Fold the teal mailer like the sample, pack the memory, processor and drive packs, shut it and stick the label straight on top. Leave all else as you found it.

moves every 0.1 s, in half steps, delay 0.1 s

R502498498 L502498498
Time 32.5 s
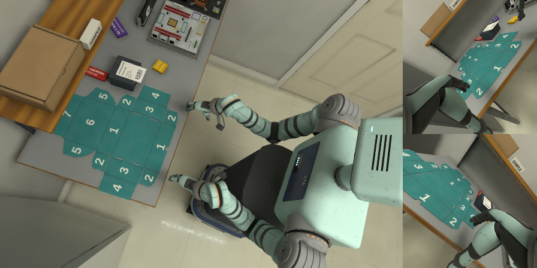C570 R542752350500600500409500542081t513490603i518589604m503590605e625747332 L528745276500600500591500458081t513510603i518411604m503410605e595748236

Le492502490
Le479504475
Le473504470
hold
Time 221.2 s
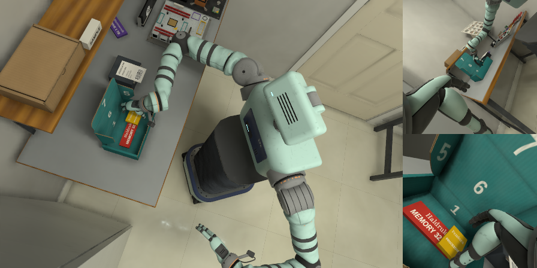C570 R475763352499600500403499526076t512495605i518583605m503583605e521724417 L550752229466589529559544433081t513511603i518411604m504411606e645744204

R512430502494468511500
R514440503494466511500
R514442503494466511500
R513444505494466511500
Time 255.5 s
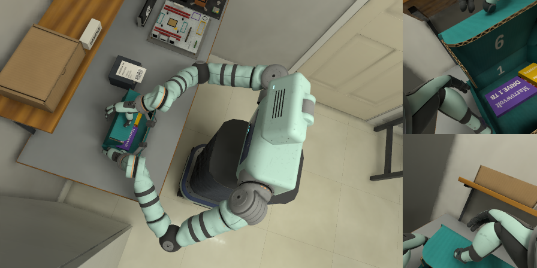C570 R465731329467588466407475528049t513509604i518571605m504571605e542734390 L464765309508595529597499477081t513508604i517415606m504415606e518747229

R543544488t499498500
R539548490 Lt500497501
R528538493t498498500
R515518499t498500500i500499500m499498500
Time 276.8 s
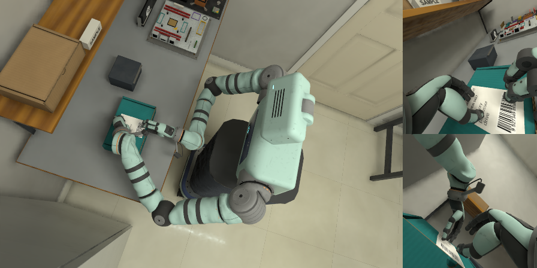C570 R489757333417551523453414520030t513518604i518560605m503561605e563761389 L467764337516596521560507420031t514483605i518440605m503440605e510745250

R484478509501498496500 Lm499496502
R471490514502498490500 Lt499502500
R462506517504498489500 Lm499495503
R462514515504496491500 Lt498501500
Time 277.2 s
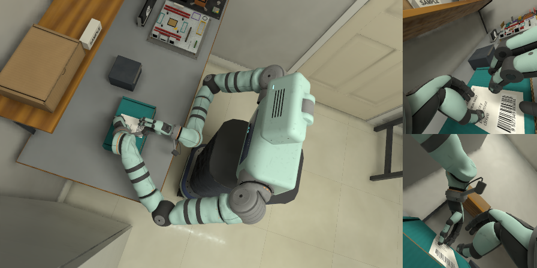C570 R485755335419555522449416519030t513518604i518560605m503561605e560758391 L467764337516596521560508420032t515484605i518440605m503440605e510745250

R471516512502496492500e487480514 Lm500495503
R486516507e492488509 Lt498500500
R497518504 Lt497500500
R500514500
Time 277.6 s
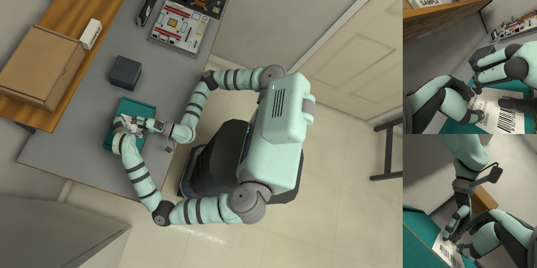C570 R479759338422558522444419516030t513518604i518560605m503561605e557754393 L467764337516596521560508420032t514484605i518440605m503440605e510745249

R500510500 Lt497499500
R502510500 Lt497499500m500494503
R502508500 Lt496499500
R500506502
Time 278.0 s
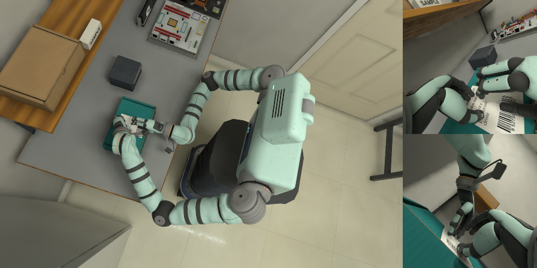C570 R479762338422558522444419516028t513520604i518560605m503561605e558755393 L467764337516596521560508420031t514483605i518440605m503440605e510745249

Rt500496501 Lt497499500
Rt500494501
Rt500493501
Rt500492501
Rt500491501e518522489
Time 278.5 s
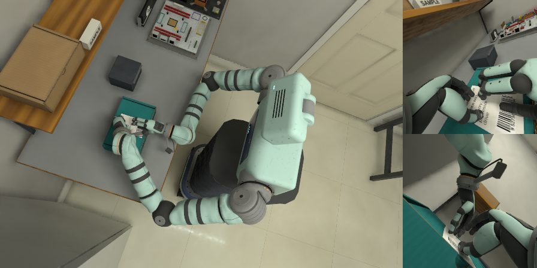C570 R480762337422558522444419516026t513522604i518560605m503561605e558756393 L467764337516596521560508420031t513482605i518440605m503439605e510745250

Re535540479 Lm500495502
R500496502t500487501i500503500m500503500e535538479 L502508500t497503500i500497500m500492502
R499478504t500479500i500509500m500508500e517518489 L502490498t497509499i500491500m500485501
R506460511500496498500t500472499i500514500m500514500e504498511 L508468491500502500500t498517499i500486500m500478500
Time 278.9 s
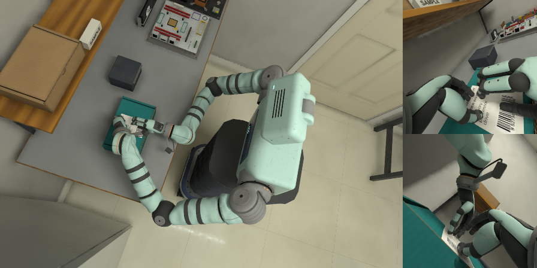C570 R479760338422559522443419516037t513514605i518563605m503564605e564762389 L467764337516596521560507420037t511485605i518436605m503433607e510745249

R529458539502486492500t500470496i500517500m500517500e514486560 L526454464505504507500t501519499i500483500m500480498
R552466566502478488500t500482498i500518500m500518500e534474605 L544454433507506514500t502518500i500482500m500486499
R566474579502472488500t500492499i500515499m500516500e550458626 L554460417509508516500t502515499i500486499m500491499
R567480583503470486500t500501501e562436635 L557466412511510518500i500491499
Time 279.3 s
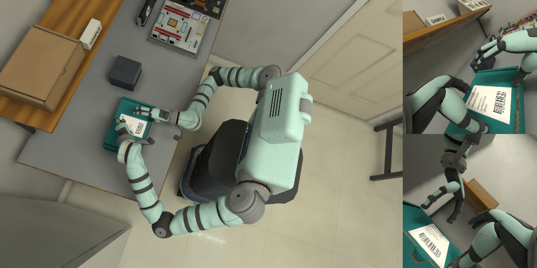C570 R486754348424564513436423508081t513487602i518584606m503582605e568760402 L473755327510596525557515419078t512505604i518416606m503413605e512745240

R566484585506470483500e571414633 L555472409511510518500m500498500
R569484583506470483500e581392625 L553474409509510518500
R572484580504468482500 L553474409509508518500
R572482580502468482500 L555472409511508518500e583500413
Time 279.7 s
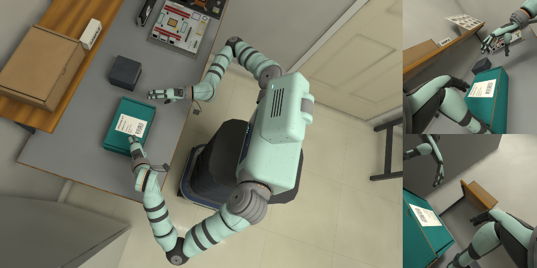C570 R501751365431573498428432489081t513489603i518589604m503590605e584741431 L485749308497595532548529417081t512511603i518411604m503410605e524746218

R572482580504468482500 L556472407511510518500e594500419
R572480576504468482500 L554472407511510518500e600498429
R578474569504468482500 L554472407509508518500e608502440
R574470556503470484500 L547476418509508518500e603504458
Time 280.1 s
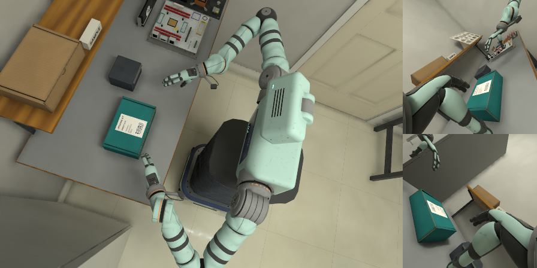C570 R518747382443581484425442469081t513489603i518589604m503590605e608709445 L496743288486590540537543418081t512511603i518411604m503410605e545746199

R554478534501478486500 L528486451e561502480
R533490517502488490500 Le515500495
R522492515501492496500
R520492510501492496500
